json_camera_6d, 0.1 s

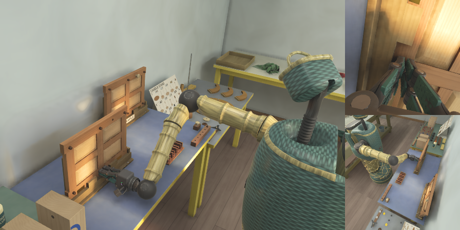R -317 264 1439, -89 -27 37, 8 -88 -46, 6. Base. Camera 995, 8 -88 -46
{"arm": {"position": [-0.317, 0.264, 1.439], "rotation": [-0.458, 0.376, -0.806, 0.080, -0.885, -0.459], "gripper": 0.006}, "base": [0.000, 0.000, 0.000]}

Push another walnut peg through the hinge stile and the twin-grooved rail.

{"arm": {"position": [-0.317, 0.264, 1.439], "rotation": [-0.459, 0.375, -0.805, 0.081, -0.885, -0.459], "gripper": 0.024}, "base": [0.000, 0.000, 0.000]}
